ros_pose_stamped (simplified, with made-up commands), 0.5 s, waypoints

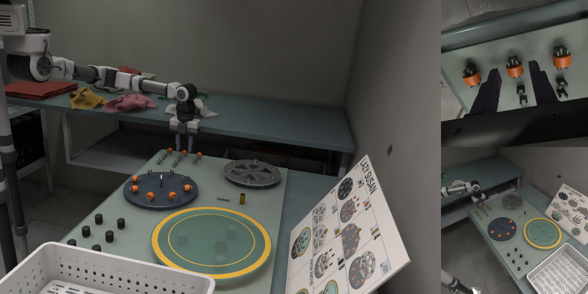R 750 -36 46, 0 0 -100, 80 -60 0, 37. Base. Camera 313 -1303 579, 40 84 -36, 91 -40 7
pose: {position: {x: 0.7499, y: -0.0364, z: 0.0464}, orientation: {x: -0.895, y: -0.446, z: 0.001, w: 0.001}}
gripper: {position: 0.0374}
base: {forward: 0.0000, left: 0.0000, turn_left: 0.000}

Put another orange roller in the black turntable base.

pose: {position: {x: 0.7500, y: -0.0372, z: 0.0309}, orientation: {x: -0.895, y: -0.445, z: 0.000, w: 0.001}}
